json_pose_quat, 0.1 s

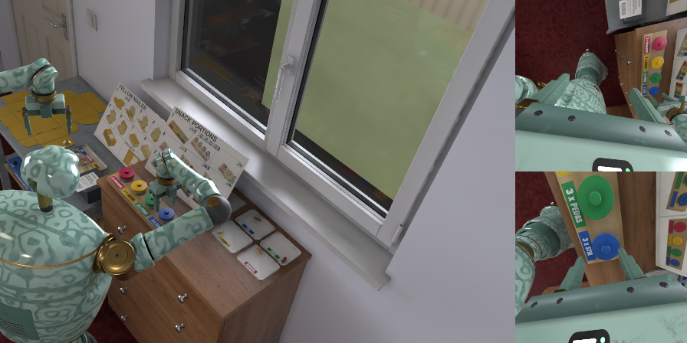R 450 -194 1057, -1 0 -100, 89 -46 -1, 60. L 339 175 1331, 0 0 -100, 61 -79 0, 110. Base. Camera -742 -743 2404, 74 15 -65, 32 -93 16
{"right": {"position": [0.450, -0.194, 1.057], "rotation": [0.004, -0.855, -0.519, 0.004], "gripper": 0.060}, "left": {"position": [0.339, 0.175, 1.331], "rotation": [0.001, 0.947, 0.323, -0.001], "gripper": 0.110}, "base": [0.000, 0.000, 0.000]}

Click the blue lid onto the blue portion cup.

{"right": {"position": [0.419, -0.177, 1.087], "rotation": [0.003, -0.855, -0.519, 0.004]}}
